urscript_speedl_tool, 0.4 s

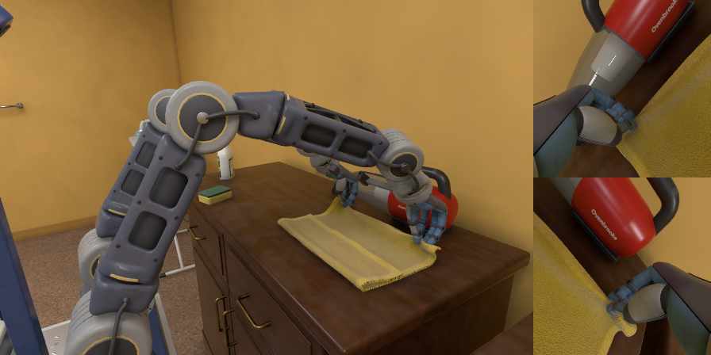R 298 310 572, -1 100 -1, 90 1 44, 0, tips 11 32 104, 18 41 105, 3 41 105, -11 38 102. L 196 310 779, -1 100 0, -90 -1 -44, 0, tips 16 -36 102, 18 -49 105, 7 -46 104, -10 -42 102. Camera 348, -1 28 96, 100 5 0

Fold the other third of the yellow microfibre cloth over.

speedl(in_tool([0.000, -0.014, -0.023, -0.07, 0.00, 0.00]), a=5) # right
rq_move(255) # right
set_thumb([0.000, 0.000, 0.000]) # right
set_index([0.000, 0.000, 0.000]) # right
set_middle([0.000, 0.000, 0.000]) # right
set_ring([0.000, 0.000, 0.000]) # right
speedl(in_tool([0.000, 0.015, -0.022, 0.07, 0.00, 0.00]), a=5) # left
rq_move(255) # left
set_thumb([0.000, 0.000, 0.000]) # left
set_index([0.000, 0.000, 0.000]) # left
set_middle([0.000, 0.000, 0.000]) # left
set_ring([0.000, 0.000, 0.000]) # left
